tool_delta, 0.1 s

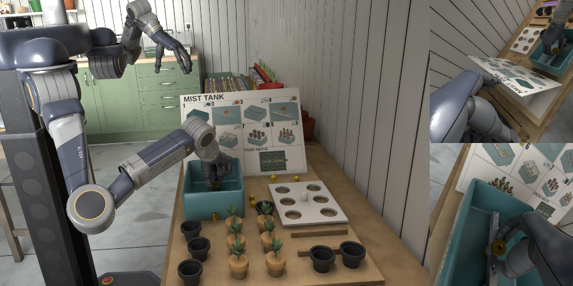R -34 493 912, 1 100 -1, 34 0 94, 33, tips 15 23 124, 24 71 125, 7 71 125, -10 40 62, -22 39 56. L -167 198 1229, 0 100 0, -92 0 40, 96, tips 15 12 123, 21 -106 124, 4 -106 125, -13 -107 122, -28 -104 102. Base. Camera 560, -2 37 93, 100 6 0

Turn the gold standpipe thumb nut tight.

R500500500500500457501t500499500i500499500m500500500r500500501l500500502 L500500500 B500500500
